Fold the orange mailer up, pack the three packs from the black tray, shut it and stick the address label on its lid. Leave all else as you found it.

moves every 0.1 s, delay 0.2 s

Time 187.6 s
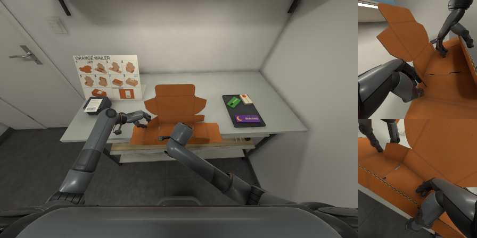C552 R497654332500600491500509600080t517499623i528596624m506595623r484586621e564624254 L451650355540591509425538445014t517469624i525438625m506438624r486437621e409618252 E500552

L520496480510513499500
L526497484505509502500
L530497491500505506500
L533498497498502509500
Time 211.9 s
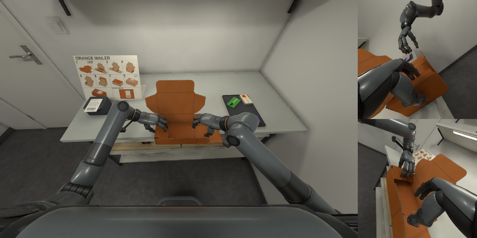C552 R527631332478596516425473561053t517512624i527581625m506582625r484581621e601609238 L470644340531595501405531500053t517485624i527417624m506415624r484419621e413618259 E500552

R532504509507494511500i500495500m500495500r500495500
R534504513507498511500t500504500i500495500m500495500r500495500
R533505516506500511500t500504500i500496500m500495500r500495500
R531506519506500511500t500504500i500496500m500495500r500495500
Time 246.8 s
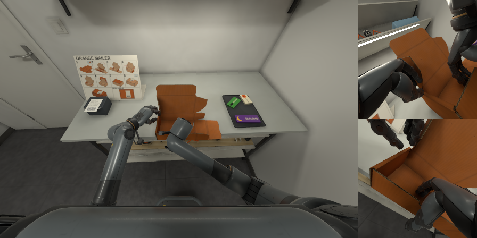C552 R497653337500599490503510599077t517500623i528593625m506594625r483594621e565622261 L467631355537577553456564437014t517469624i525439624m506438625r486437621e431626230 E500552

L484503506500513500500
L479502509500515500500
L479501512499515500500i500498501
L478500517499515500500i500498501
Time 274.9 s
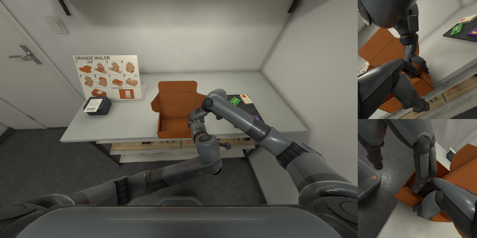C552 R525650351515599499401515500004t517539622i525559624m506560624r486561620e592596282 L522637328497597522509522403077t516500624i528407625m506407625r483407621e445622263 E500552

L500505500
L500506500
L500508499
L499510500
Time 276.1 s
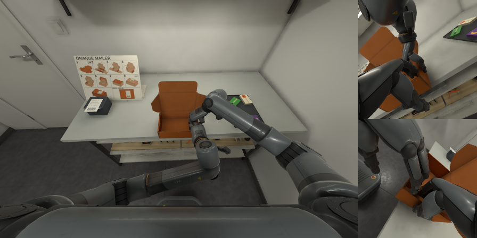C552 R525650351516599500401516501005t516539622i525560624m506561624r486561621e592597283 L523641328499596528510528404080t516500624i528400623m506407625r483407621e443623262 E500552

L497516503i499514503
L497509503i499515503
L498502504i498516503
L499496503i498516502
L498493501i499514501
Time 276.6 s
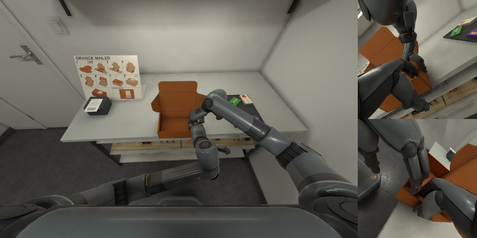C552 R525650351516599500401516501005t517539622i525560624m506561624r486561621e592597283 L523641328499596528510528404080t516500624i528402624m506407625r483407621e443623262 E500552

L495490502495501500500i499511500
L491488505494502500500i500504500
L476489511492502500500i501493499e487498504
Rt504521491i500489496m500493497 L461493517490502499500i501490499e475498505
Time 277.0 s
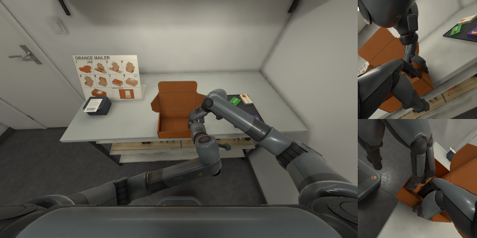C552 R525650351515599499401515501005t517539622i525560624m506561624r486561621e592596282 L522637328498597522509522403072t516500624i527417626m506407625r483407621e444622262 E500552

Rt503514495i500493498m500494498 L453499519487503499500i501490499e470497506
R500501500t502509497i500496499m500496499r500498499 L454505518484504499500e475496505
Rt500503499i500498500m500499500r500499500 L465513516484503499500
R500500500t500501500i500501500m500501500r500501500 L477523512486502500500
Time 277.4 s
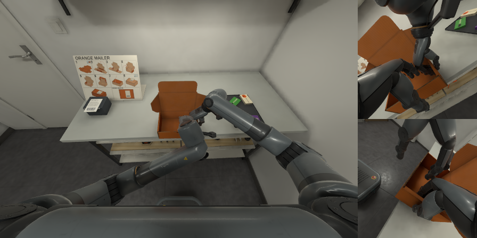C552 R525650351515599499401515501005t517539622i525560625m506561624r486561620e592596282 L507634334499600507505507400076t516500624i528410625m506407625r483407621e435621264 E500552

R500499500t500500499r500502500 L487537508490502500500
R501497500500501502500t500501499r500501500 L493546505495501500500
R502489499501501509500t500501499m500500499r500501500 L496538502498500500500
R502481496501500516500t500498500i500503500m500503500r500503500 L499523500
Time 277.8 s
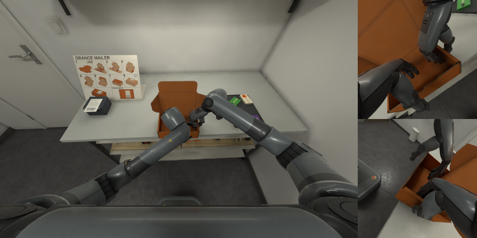C552 R525649350516599499401516501008t517537623i525561625m506562625r486562621e592596282 L496644338500599486500486401077t516500624i528407625m506407625r483407621e431621264 E500552

R503475494500500519500t500493501i501505500m500506500r500505500 L500514498
R504473496500501519500i500503500m500504500r500502500 L500514497
R504478498500502518500t500493501i500502500r500501500 Li500499500m500498501
R505485499500503518500t500498501i500499500m500498500r500499500
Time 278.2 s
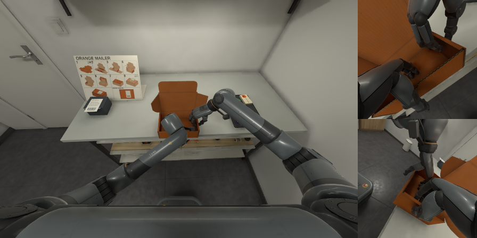C552 R525642350495600501400495502013t517534622i525564625m506565624r486565621e596597277 L495653341501599488500488401076t516500624i528407625m506408624r483407621e430622263 E500552

R513492500500505517500 L500513498495500501500m500497501
R522497502501508516500r500498500 Li500498500m500496501
R532500504502510516500t500503499i500498499
R538501505502511516500t500502500i500498500m500498500
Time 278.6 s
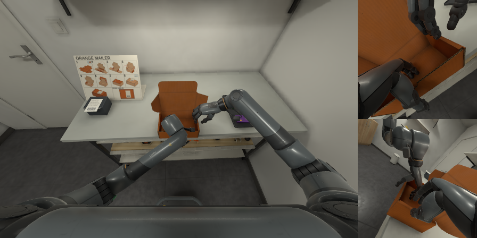C552 R528633348469595503405469507020t517529624i525565625m506565624r486565621e600600268 L495653340501599489500489401076t516500624i528408625m506408624r483407621e430622262 E500552

R539501505502511515500t500504499i500498500m500499500r500499500 Lm500496502
R536501507502510514500t500501500m500498500 L500513499i500498501m500495502
R527500516501508511500t500503500i500499500r500499500
R518500528500506507500t501507498i500496499m500498499
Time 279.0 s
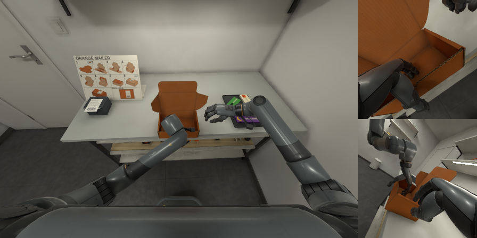C552 R542632349449585514417447519015t517531623i525563625m506563624r486564621e602604256 L495653340501599489501489401076t516500624i528407624m506408624r483407621e429622262 E500552

R510499543500504504500t500499500i500501500m500499500 Li500497500
R505499552501504502500i500501500 Li500497499m500495501
R499500552500504501500e485489544
R491501547500503500500 Lm500494501
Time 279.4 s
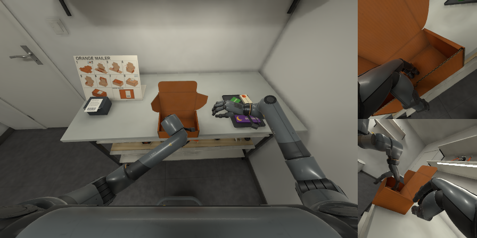C552 R551631360440577521427437526008t518536622i525560624m506562624r486563620e599605261 L495653340501599489501489401077t516500624i528407626m506407625r483407621e429622263 E500552

R474501534
R460502518500502499500
R471502496500505499500 Lm500493501
R490502477500508499500 Li500496499
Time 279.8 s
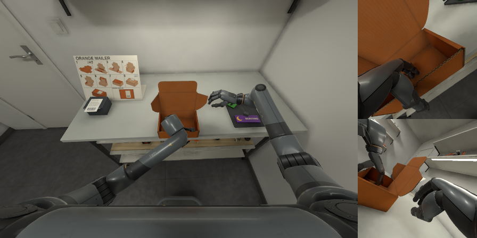C552 R546631379440576523429435528014t517532623i525562624m506562624r486563620e591602278 L495653340500599489501489401076t516500624i528408625m506408624r483407621e429622262 E500552

R499503470500509500500
R497503472500509501500 Lm500492502
R492504475500511500500e514507459
R488505477500514500500
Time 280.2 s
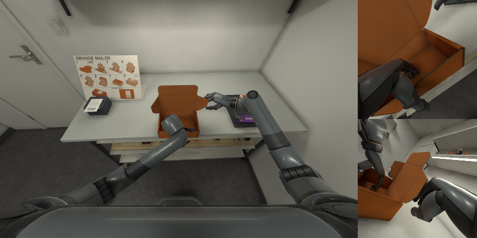C552 R539631372443577529432436535014t517532623i525562624m506562624r486563620e593607266 L495653340500599489501489401077t516500624i528407625m506407624r483407621e429622263 E500552

R485504481499515500500 Lm500491502
R483503486499516500500 Li500501501
R481501491500515500500 Li500502501m500490502
R479500494501515501500 Li500503501m500490502
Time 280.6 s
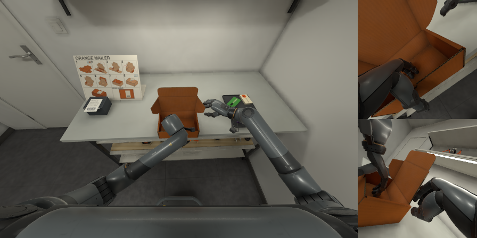C552 R535632362451577540440437549014t517532623i525563625m506562624r486563620e598610249 L495653340500599489501489401078t516500624i528404624m506408624r483407621e430622263 E500552

R478499499501516501500
R479499502500515500500 Li500504500m500489502
R486500503500509499500i500501501
Li500504500m500489501
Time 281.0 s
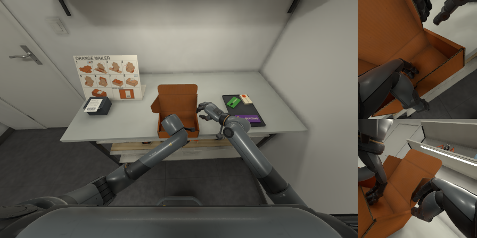C552 R527631359461576551454436561013t517532623i525561624m506562624r486563620e586619238 L495653340500599489501489401078t516500624i528404625m506408624r483407621e429622263 E500552

R499503503500501500500 Li500501500m500489501
Li500499500
Lm500488501
hold
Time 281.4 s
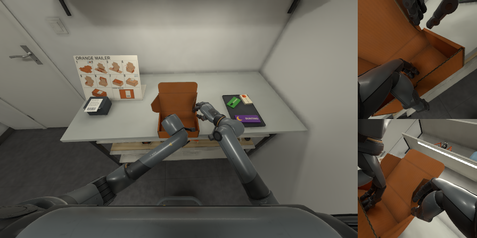C552 R524630359465576554459435565013t517532623i525561625m506562624r486563620e575624235 L495653340500599489501489401076t516500624i528408625m506407624r483407621e430622263 E500552

R500502503i500502500
R501502503499499500500 Li500498500
R507503504499493500500
R515503505500487499500
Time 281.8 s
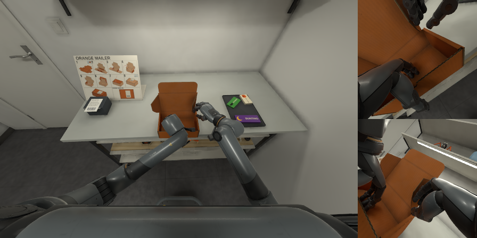C552 R524630359466576555459435565013t517532623i525561625m506562624r486563620e575624235 L495653340500599489501489401077t516500624i528408625m506407624r483407621e430622263 E500552

R521503507499485499500e565461526
R523503510499485500500e551460528
R524502516499486500500e528472528
R523500521499486500500 Lm500488502
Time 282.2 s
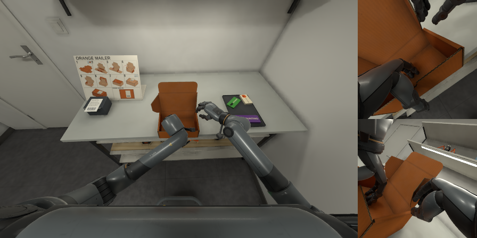C552 R529631360458577548449436557014t517532623i525562625m506562624r486563620e595613242 L495653340500599489501489401077t516500624i528407625m506406624r483407621e429622263 E500552

R514499516500490501500i500499500
hold
hold
hold
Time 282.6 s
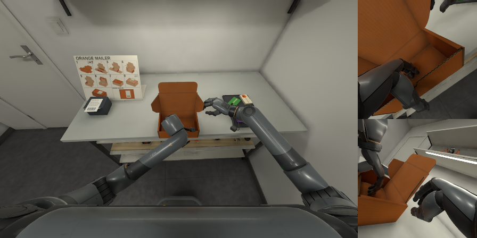C552 R538631365450577540440436548014t517532623i525563625m506562624r486563620e602606253 L495653340500599489501489401077t516500624i528407625m506407624r483407621e430622263 E500552

R513499484497498496500 L500503498496500500500i500501500m500487501
R526497467494495493500t500498500i500502500m500502500r500501500 L499494496497500500500t501498500i500503500m500496501r500502500
R527495462494492491500 L496491493501500500500t501497500i500502500m500501499
R522494464494489490500t500497500i500503500m500503500r500503500 L493490489505500500500t501488501i500506501m500510499r500505500
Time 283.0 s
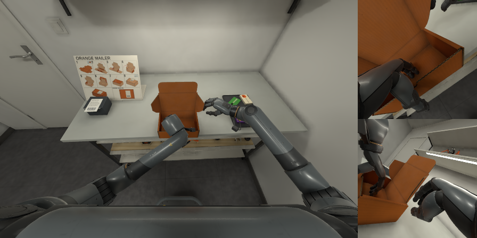C552 R540630362450578538437438547014t517532623i525562625m506562624r486563620e604604250 L495652339500599488501488401079t516500624i528406625m506405626r483407621e430622262 E500552

R517496468494487490500t500496500i500504500m500504500r500504500 L491493489507500500500t501479500i499510501m500511499
R514497473494486489500i500503500 L492496493507500500500t500498500i500504500m500500499
R511498480494485489500t500495500i500505500m500505500r500505500 L496499497504500500500t499502499i500501499m500502499r500504500
R508499486494486490500 Lt499504499i500497499m500501500
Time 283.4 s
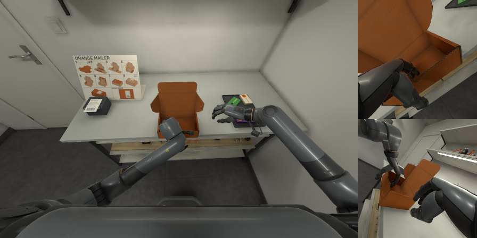C552 R549628347457586526425450543019t517529623i525564625m506564624r486564620e612595242 L492649336500600493501493400069t517494624i527410625m506407625r484410621e425622257 E500552

R504500492496491493500e506488510 L500501500t500493499i500501500m500505500
Re503493504 Lt500501500i500502500m500502500e497499502
Lt500501500i500501500
Lt500502500i500502500m500503500r500502500
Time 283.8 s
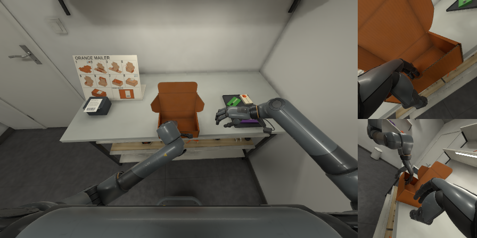C552 R554628338467594510411466529029t517524623i526570625m506570624r485570621e616589244 L491648334500600498501498400060t517489623i527413625m506411624r484414621e424622255 E500552

Li500503500m500505500r500503500
L501500500
Lt500498500i500501500m500500501
Lt500492500i500504500m500501500
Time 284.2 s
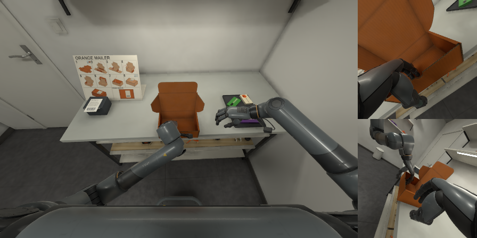C552 R554628338468594510410466529030t517524623i526570625m506570624r485570621e616588245 L491648334500600498501498400057t517489623i527416625m506414624r484416621e423622255 E500552

Lt500497500m500505500r500503500
Lt500497500i500503500m500503500r500504500
Lt501489498i499507499m500505499
Lt500501500i500501500m500501500
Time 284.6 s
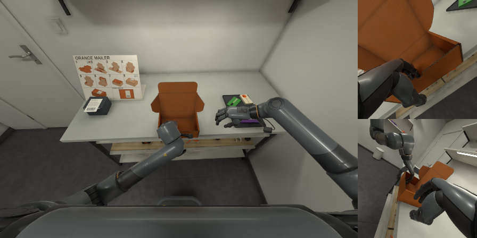C552 R554628338468594510410466529030t517524623i526570625m506570624r485570621e616588245 L491648334500600498501498400049t517484624i527420625m506417625r484418621e423622255 E500552

Lt500501500i500502500m500503500r500503500
Lt500502500m500500501
L499499500t500494500i500504500m500502500r500505500
Lt500497500m500504500
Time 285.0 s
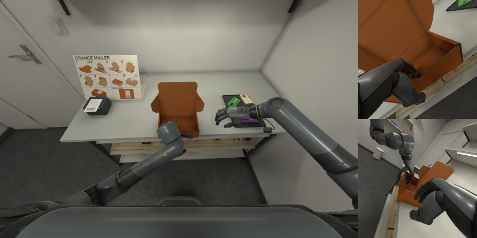C552 R554628338468594510410466529030t517524623i526570625m506570624r485570621e616588245 L491648334500600498501498400043t517482623i526423625m506421624r485421621e423622255 E500552

L500500500m500505500
Lt500499500i500502500m500501500
Lt500490498i500506499m500502499r500504500
Lt500498500i500503500m500505500
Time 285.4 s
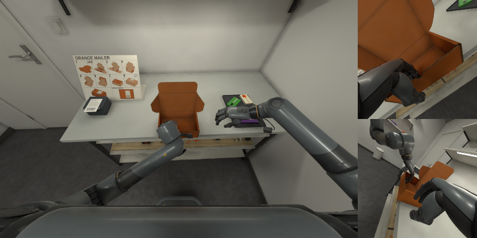C552 R554628338468594510410466529030t517524623i526570625m506570624r485570621e616588245 L491648334500600498501498400037t517478623i526427625m506424625r485426621e423622255 E500552

Lt500494499i500504499m500504499
Lt500503501i500499500m500501500
Lt500500501i500502500m500504500r500503500
Lt500498500m500501500
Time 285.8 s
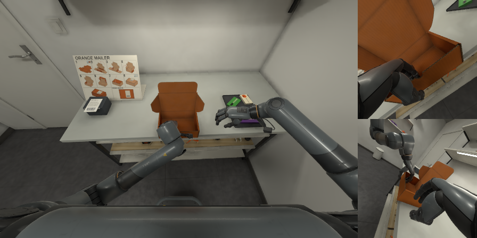C552 R554628338468594510410466529030t517524623i526570625m506570624r485570621e616588245 L491648334500600498501498400028t517474623i526431624m506429624r485430621e423622255 E500552

Lt500501501i500500501
Lt500498500i500500501m500501500
Lt501488497i500506498m500504499
Lt500499500i500502500m500501501
